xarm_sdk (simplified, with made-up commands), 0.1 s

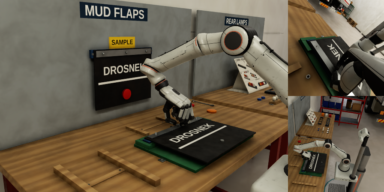R 620 -42 43, 2 1 -100, -92 -40 -3, 4, tips 26 48 155, 26 83 158, 9 64 90, -14 61 80, -32 59 72. Base. Camera -71 893 460, 68 -70 -23, -71 -70 1
arm.set_servo_cartesian([619.9, -42.1, 43.3, -178.4, 0.1, -66.5])
arm.set_gripper_position(27)
arm.move_thumb(25.9, 48.1, 154.9)
arm.move_index(25.7, 82.9, 157.6)
arm.move_middle(9.5, 64.3, 89.5)
arm.move_ring(-14.4, 61.0, 79.8)
arm.move_little(-31.8, 59.0, 72.4)
base.move(0.0, 0.0, 0.0)

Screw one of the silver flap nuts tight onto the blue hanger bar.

arm.set_servo_cartesian([619.0, -42.7, 44.4, -179.6, -0.6, -38.1])
arm.set_gripper_position(21)
arm.move_thumb(24.9, 49.1, 154.9)
arm.move_index(25.2, 84.0, 157.1)
arm.move_middle(9.5, 61.8, 98.6)
arm.move_ring(-14.4, 60.5, 84.9)
arm.move_little(-31.3, 57.0, 77.0)
base.move(0.0, 0.1, 0.0)
